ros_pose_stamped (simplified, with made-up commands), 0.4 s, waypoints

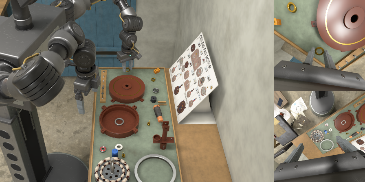R 359 -141 406, 0 0 -100, 0 100 0, 110. L 312 469 62, 0 0 -100, -67 -74 0, 31. Base. Camera 761 -950 1294, -19 70 -69, 95 30 4
right_pose: {position: {x: 0.3594, y: -0.1407, z: 0.4056}, orientation: {x: 0.000, y: -1.000, z: 0.000, w: 0.000}}
right_gripper: {position: 0.1100}
left_pose: {position: {x: 0.3117, y: 0.4694, z: 0.0619}, orientation: {x: 0.932, y: -0.362, z: 0.000, w: 0.000}}
left_gripper: {position: 0.0307}
base: {forward: 0.0000, left: 0.0000, turn_left: 0.000}

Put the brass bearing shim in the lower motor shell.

right_pose: {position: {x: 0.3600, y: -0.1414, z: 0.4054}, orientation: {x: 0.000, y: -1.000, z: 0.000, w: 0.000}}
left_pose: {position: {x: 0.3374, y: 0.3512, z: 0.1222}, orientation: {x: 0.897, y: -0.441, z: 0.000, w: 0.002}}
left_gripper: {position: 0.0281}
